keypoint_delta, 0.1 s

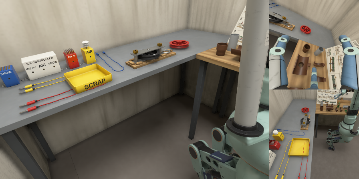R 585 108 801, -41 39 82, 90 4 43, 142, tips 0 -82 147, 71 41 147, -71 41 147. Base. Camera 1180, -4 53 85, 100 8 0

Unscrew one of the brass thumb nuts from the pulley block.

R497500502501501501501501501 B534526524
